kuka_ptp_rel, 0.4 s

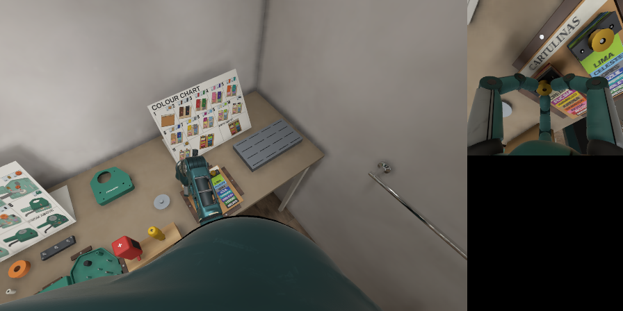R joints -29 14 81 19 -62 148, 442 234 32, -3 -4 -100, -54 -84 5, 22, tips 0 -21 136, 17 10 136, -16 9 135. Torso joints 831. Base. Head 9 57. Camera 99 11 852, 53 8 -84, 15 -99 0

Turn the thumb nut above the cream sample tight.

PTP_REL {A1 3.96, A2 8.31, A3 -12.78, A4 16.03, A5 -23.64, A6 -49.32}
GRIP(26.0)
SET_thumb({thumb_x 0.0, thumb_y -1.5, thumb_z 0.3})
SET_index({index_x 0.9, index_y 0.3, index_z 0.0})
SET_middle({middle_x -1.5, middle_y 0.8, middle_z -0.4})
